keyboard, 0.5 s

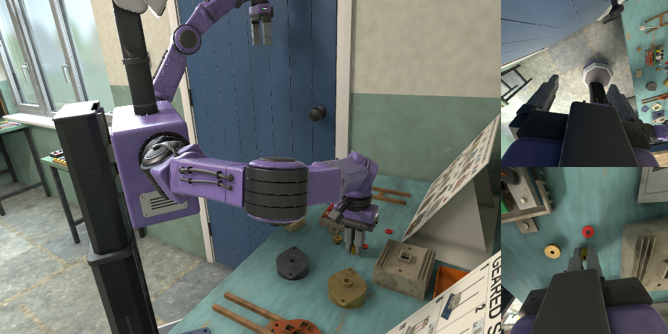R 220 525 708, 0 100 0, 82 0 -58, 13. L 39 40 1317, 0 100 0, 34 0 -94, 94. Base. Camera 543, -3 37 93, 100 8 0

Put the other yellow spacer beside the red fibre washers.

R> r6 z17
